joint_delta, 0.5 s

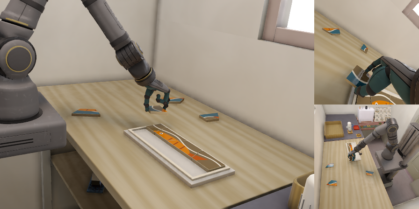R joints -15 18 -29 129 -71 -14 83, 482 -58 73, 7 15 -99, 97 -25 3, 31, tips 12 7 105, 13 64 105, 5 38 53. Torso joints 521. Base. Camera -73 -901 431, 52 79 -33, 85 -52 8

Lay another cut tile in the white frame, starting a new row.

R635520444553381277319485t500514498i501486497m500500500 B500500500
